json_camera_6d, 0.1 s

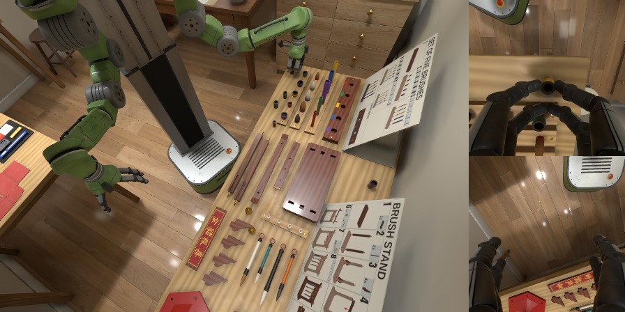R -372 119 791, 15 47 87, 76 -62 21, 126, tips 18 -74 147, 18 74 147, -18 74 147, -18 -74 147. L 302 -432 1154, 15 47 87, 46 -81 36, 15, tips 18 16 146, 18 -14 146, -18 -6 143, -18 7 143. Base. Camera 866, -15 -47 -87
{"right": {"position": [-0.372, 0.119, 0.791], "rotation": [-0.637, -0.627, 0.448, 0.757, -0.619, 0.209], "gripper": 0.126, "thumb": [0.018, -0.074, 0.147], "index": [0.018, 0.074, 0.147], "middle": [-0.018, 0.074, 0.147], "ring": [-0.018, -0.074, 0.147]}, "left": {"position": [0.302, -0.432, 1.154], "rotation": [-0.877, -0.342, 0.338, 0.456, -0.814, 0.360], "gripper": 0.015, "thumb": [0.018, 0.016, 0.146], "index": [0.018, -0.014, 0.146], "middle": [-0.018, -0.006, 0.143], "ring": [-0.018, 0.007, 0.143]}, "base": [0.000, 0.000, 0.000]}

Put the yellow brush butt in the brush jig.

{"right": {"position": [-0.372, 0.119, 0.791], "rotation": [-0.637, -0.627, 0.449, 0.757, -0.619, 0.209], "gripper": 0.126, "thumb": [0.018, -0.074, 0.147], "index": [0.018, 0.074, 0.147], "middle": [-0.018, 0.074, 0.147], "ring": [-0.018, -0.074, 0.147]}, "left": {"position": [0.301, -0.438, 1.143], "rotation": [-0.877, -0.342, 0.338, 0.457, -0.814, 0.360], "gripper": 0.000, "thumb": [0.018, 0.012, 0.145], "index": [0.018, -0.008, 0.144], "middle": [-0.018, -0.008, 0.144], "ring": [-0.018, 0.010, 0.144]}, "base": [0.000, 0.000, 0.000]}
